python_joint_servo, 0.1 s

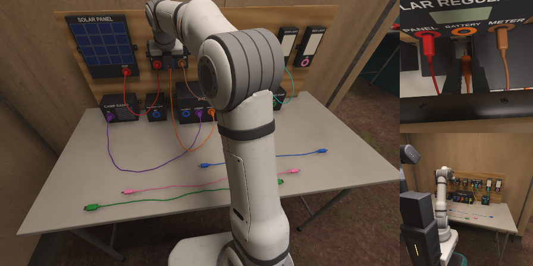R joints -17 21 73 -10 58 20, 695 164 262, 49 -1 -87, 0 -100 1, 13. Torso joints 274. Base. Head -8 44. Camera 6 138 550, 71 -10 -70, -14 -99 0
arm.servo_j([-0.305, 0.364, 1.277, -0.181, 1.015, 0.358])
arm.gripper.move(0.013)
torso.move(0.274)
base.move(0.000, 0.000, 0.000)
head.move(-0.141, 0.769)

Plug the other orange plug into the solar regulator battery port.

arm.servo_j([-0.293, 0.419, 1.195, -0.173, 1.035, 0.339])
arm.gripper.move(0.000)
